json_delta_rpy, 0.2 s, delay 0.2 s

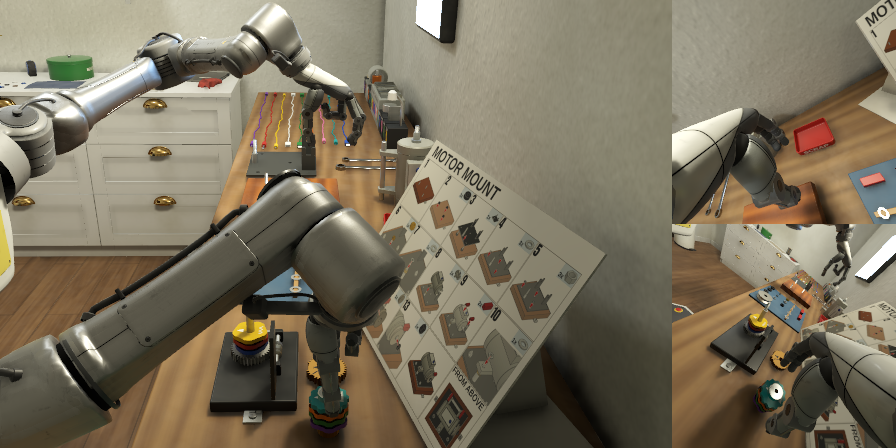R 696 -159 84, -1 2 -100, -16 99 3, 77, tips 11 4 134, 25 97 136, 7 97 136, -11 43 71. L 623 418 205, 2 0 -100, -94 -33 -2, 63, tips 12 -11 134, 26 -90 135, 7 -91 135, -11 -43 71. Base. Camera 774 -746 536, -11 91 -40, 99 13 2

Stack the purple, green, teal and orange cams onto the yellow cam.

{"right": {"position": {"x": 0.2, "y": 0.2, "z": -23.1}, "rotation": {"roll": 0.0, "pitch": 0.0, "yaw": 0.3}, "grip": 0.63, "thumb": {"thumb_x": 1.3, "thumb_y": 7.7, "thumb_z": 0.0}, "index": {"index_x": 0.0, "index_y": -7.1, "index_z": 0.0}, "middle": {"middle_x": 0.0, "middle_y": -6.2, "middle_z": 0.0}}}
